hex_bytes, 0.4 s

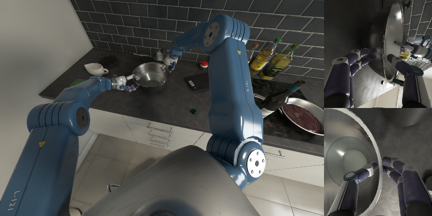R 31 503 677, -28 93 24, 86 14 48, 5, tips 0 -8 144, 12 18 147, -12 11 147. L -165 502 550, 68 47 56, 45 -87 18, 41, tips 0 29 146, 12 -28 147, -12 -28 146. Camera 1505, 1 82 57, 100 -1 0

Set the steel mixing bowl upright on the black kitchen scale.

7E48497E87EA80E82EFFF8008008008008008008008008008278646C87F78087FA85A8008797FF8007857FB80077E7FF
